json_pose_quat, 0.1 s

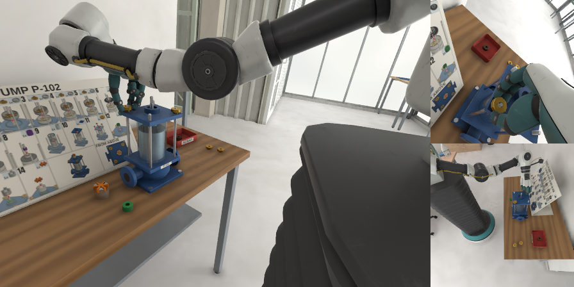R 576 -371 230, 0 0 -100, -32 -95 0, 19, tips 15 27 124, 24 61 125, 6 62 125, -10 42 56, -22 42 51. Base. Camera 211 210 435, 16 -90 -42, -97 -22 10
{"arm": {"position": [0.576, -0.371, 0.230], "rotation": [0.001, -0.987, 0.162, 0.000], "gripper": 0.019, "thumb": [0.015, 0.027, 0.124], "index": [0.024, 0.061, 0.125], "middle": [0.006, 0.062, 0.125], "ring": [-0.010, 0.042, 0.056], "little": [-0.022, 0.042, 0.051]}, "base": [0.000, 0.000, 0.000]}

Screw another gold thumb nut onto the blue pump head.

{"arm": {"position": [0.575, -0.371, 0.229], "rotation": [0.002, -0.987, 0.161, 0.002], "gripper": 0.005, "thumb": [0.019, 0.045, 0.119], "index": [0.023, 0.055, 0.123], "middle": [0.006, 0.055, 0.122]}}
